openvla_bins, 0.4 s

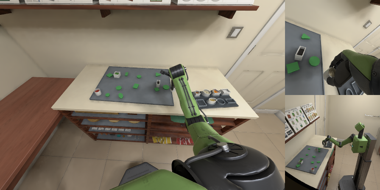R 233 -59 705, 1 67 74, 61 -59 52, 27, tips 15 24 124, 23 67 125, 6 67 125, -10 43 56. Base. Head -18 48. Camera 592, 0 -67 -74

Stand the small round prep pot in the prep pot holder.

128 128 128 128 128 128 33 128 128 128 128 128 128 128 128 128 128 128 128 106 130 94 128 128
